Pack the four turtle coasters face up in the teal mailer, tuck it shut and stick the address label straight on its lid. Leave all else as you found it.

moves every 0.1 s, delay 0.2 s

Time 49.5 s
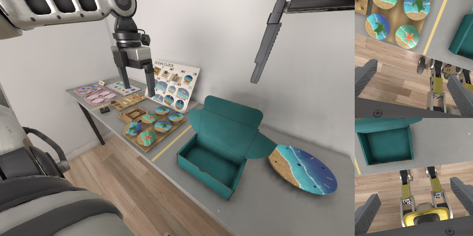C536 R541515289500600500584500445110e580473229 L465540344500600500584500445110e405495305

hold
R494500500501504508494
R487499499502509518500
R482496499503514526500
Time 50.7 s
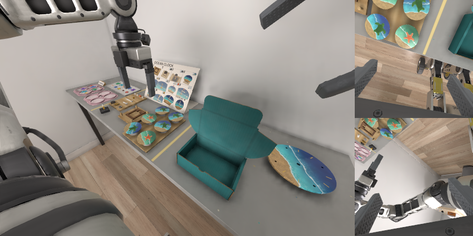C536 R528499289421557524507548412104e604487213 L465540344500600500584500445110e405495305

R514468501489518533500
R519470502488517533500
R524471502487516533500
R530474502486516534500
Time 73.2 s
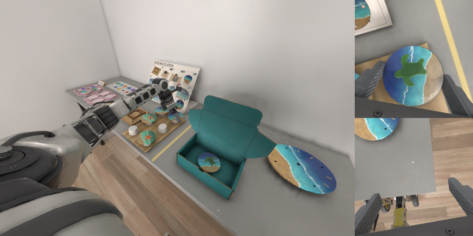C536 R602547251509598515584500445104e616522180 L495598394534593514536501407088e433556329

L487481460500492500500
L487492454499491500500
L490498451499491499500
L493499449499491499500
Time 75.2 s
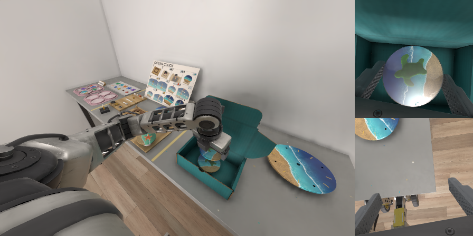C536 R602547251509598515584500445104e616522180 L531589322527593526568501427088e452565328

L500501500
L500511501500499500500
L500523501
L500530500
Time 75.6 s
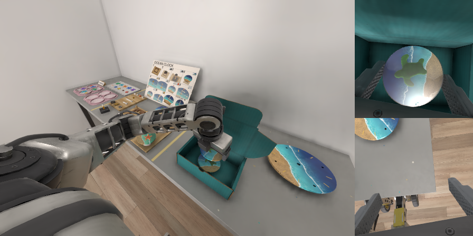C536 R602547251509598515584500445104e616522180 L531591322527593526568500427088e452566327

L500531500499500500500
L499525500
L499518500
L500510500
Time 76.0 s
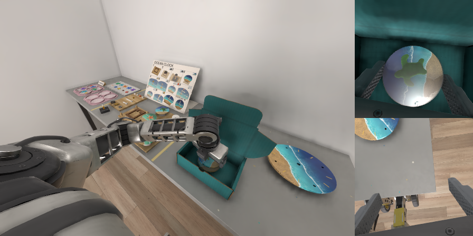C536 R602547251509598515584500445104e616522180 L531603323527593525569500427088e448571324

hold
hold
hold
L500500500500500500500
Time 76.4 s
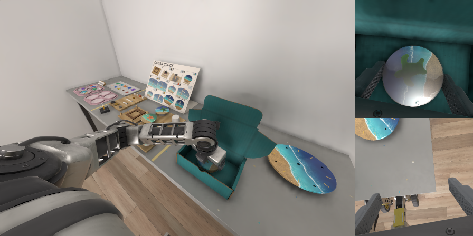C536 R602547251509598515584500445104e616522180 L531605323528593525569499427088e447572324

hold
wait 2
L500500500500500500516
hold
hold
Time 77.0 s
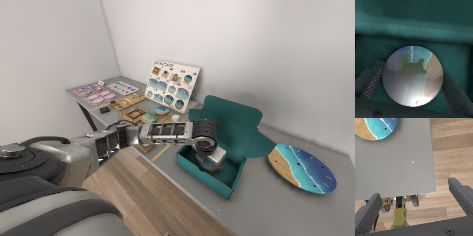C536 R602547251509598515584500445104e616522180 L531605323528593525569499427088e447572324

hold
L500497500
L500485499501500501500
L498472500
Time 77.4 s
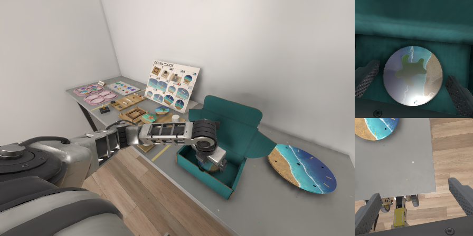C536 R602547251509598515584500445104e616522180 L531604323528593525569499427104e447572324

L492462505
L483461513500499500500
L472474525
L464490534500498501500
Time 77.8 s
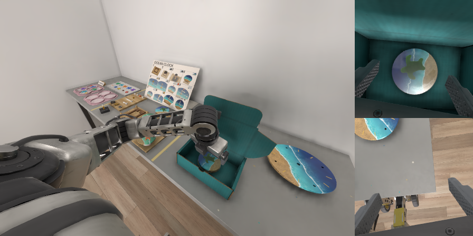C536 R602547251509598515584500445104e616522180 L526588326527593526569500428104e447566327

L460498538
L460500539500498500500
L461501540
L462501541
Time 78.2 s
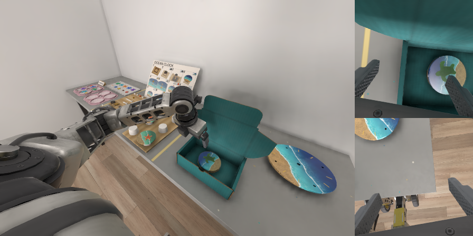C536 R602547251509598515584500445104e616522180 L510587341526593527571500429104e428560325

L464501542
L467500544
L470501546
L472501548
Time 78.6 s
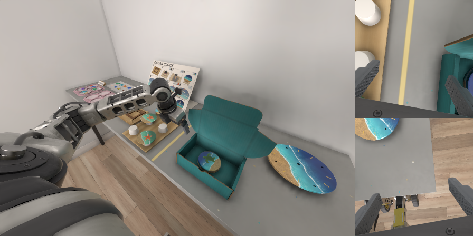C536 R602547251509598515584500445104e616522180 L495588359526593526571500430104e414554321

L474501549501501500500
L477501549501502500500e505495505
L478501550500503500500
L479502550500503500500
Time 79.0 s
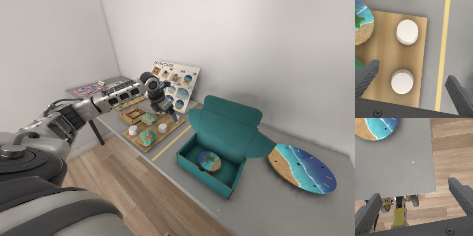C536 R602547251509598515584500445104e616522180 L482588383527593526570500428104e413551321

L479502550
L480501548501502501500
L484501539501502501500
L490501528
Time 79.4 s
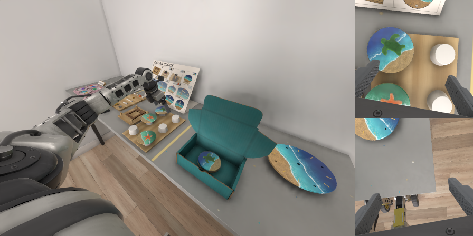C536 R602547251509598515584500445104e616522180 L473589402528593525567500426104e423551327

L495500514
L499500504
hold
hold
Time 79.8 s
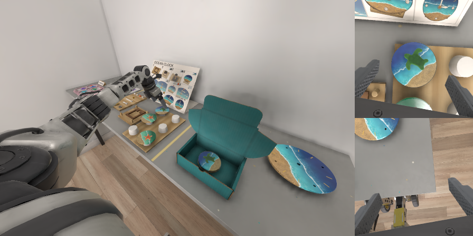C536 R602547251509598515584500445104e616522180 L470589410528593525566500425104e429549330

L504512502500501500500
L507524503500501499500
L508526504
L505521504
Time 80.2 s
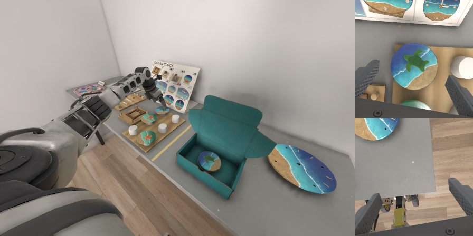C536 R602547251509598515584500445104e616522180 L472594410528593525566500425104e431551330

L504513503
L502507502
L501503501
hold
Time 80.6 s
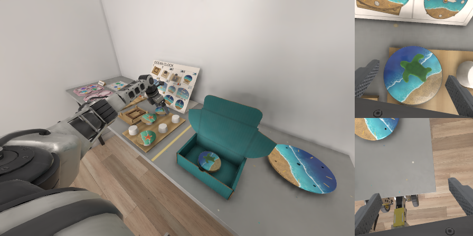C536 R602547251509598515584500445104e616522180 L474600412529593525566500425104e434553330

hold
L500499500500500500466
hold
hold
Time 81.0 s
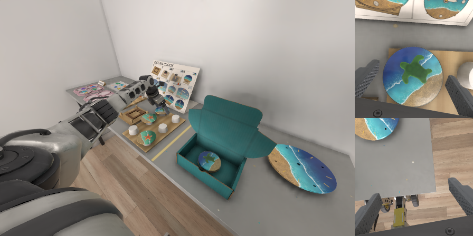C536 R602547251509598515584500445104e616522180 L474601412528593525566500425103e434553330

hold
L500498500
L499487498
L500475493
L504471480
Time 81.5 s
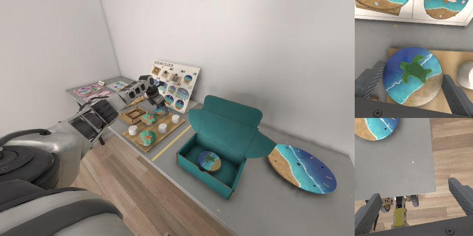C536 R602547251509598515584500445104e616522180 L474599411528593525566500425089e434553330

L509475465500499500500
L513485455500498500500e466500486
L515495450499498500500e468498485
L516500448499498500500
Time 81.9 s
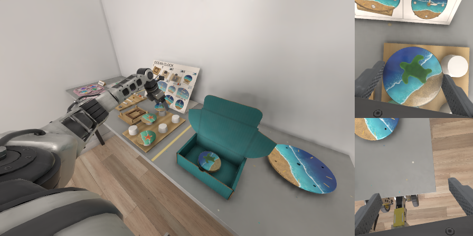C536 R602547251509598515584500445104e616522180 L476589401528592526567501426089e422552326

L517500448499498500500
L518499449499498499500
L518499449499498499500
L521500451
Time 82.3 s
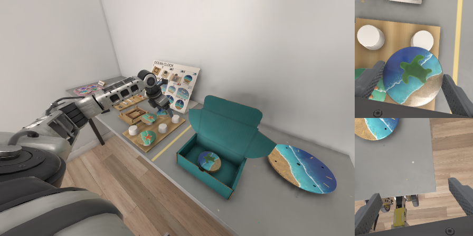C536 R602547251509598515584500445104e616522180 L483588379527593527569501428089e412551320

L525500452499499500500
L529501454
L532501457
L535500460
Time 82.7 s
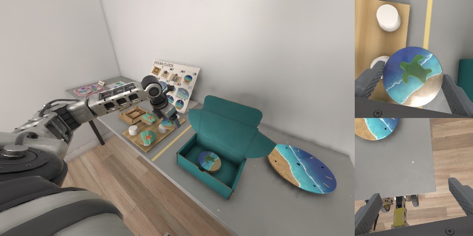C536 R602547251509598515584500445104e616522180 L495588355526593527571500430089e413553320

L538500462500501500500
L540501464500502500500
L541501466
L541501467499502500500
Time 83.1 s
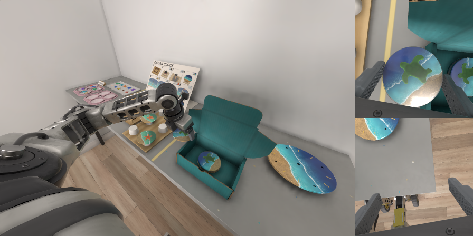C536 R602547251509598515584500445104e616522180 L511588338527593527570500429089e428561325

L540501468e547507506
L533501474500502500500e539505503
L524500481
L512500490
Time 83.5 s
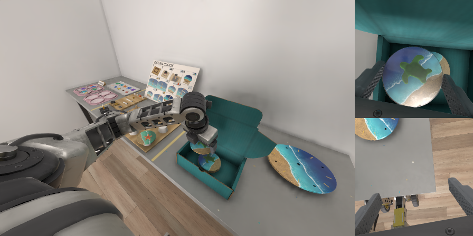C536 R602547251509598515584500445104e616522180 L526588326527593526569500427089e448565328

hold
L500500500
hold
L500502500
L500512500
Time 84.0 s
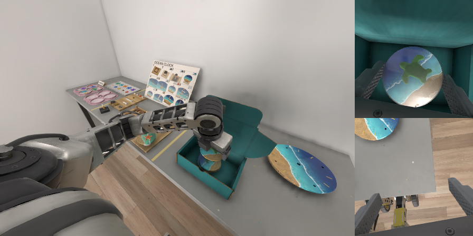C536 R602547251509598515584500445104e616522180 L531588322527593526568500427089e452566327

L500523500
L500527500
L500526500500499499500
L500521500
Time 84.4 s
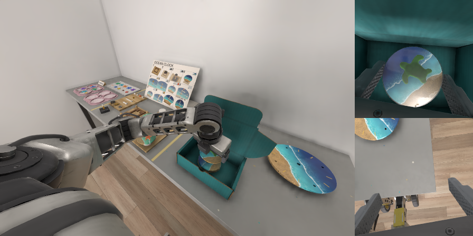C536 R602547251509598515584500445104e616522180 L531595322527593525568500427089e450569326

L500515500500500500500
L500508500
hold
hold
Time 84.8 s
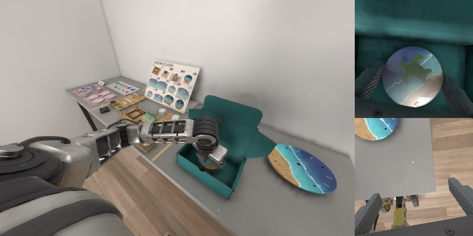C536 R602547251509598515584500445104e616522180 L531603322527593526569500427089e448572324

L500500500500500500500
hold
hold
hold
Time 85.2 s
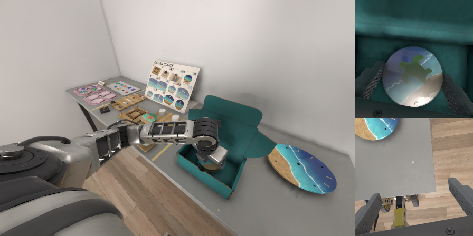C536 R602547251509598515584500445104e616522180 L531603322527593527569501427089e448572324

L500500500500500500515
hold
hold
hold
hold
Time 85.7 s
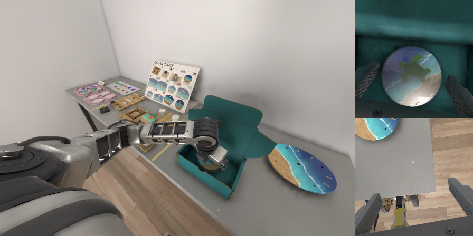C536 R602547251509598515584500445104e616522180 L531603322527593527569501427104e448572324

L500490500499500500500
L499477500
L494465504
L486459509499501500500
L475466518499502500500
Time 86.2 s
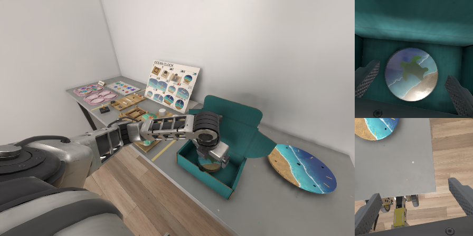C536 R602547251509598515584500445104e616522180 L529592324527593526568500427104e449568326

L466477526500502500500
L468486525500502500500
L475491519
L486495511
